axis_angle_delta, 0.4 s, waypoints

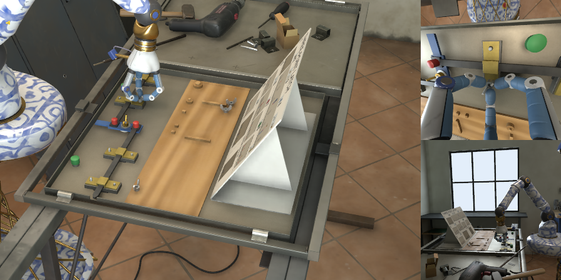R 417 161 925, -5 -24 -97, 51 83 -23, 15, tips 0 -18 133, 12 8 132, -12 6 131. Base. Camera 1014 -1362 2024, -20 77 -61, 97 26 1

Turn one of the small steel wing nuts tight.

position: 0.0 0.0 0.0; gripper: 3.9; thumb: 0.0 -1.0 0.0; index: 1.1 0.6 0.1; middle: -1.2 0.7 0.1
base: 0.0 0.0 0.0
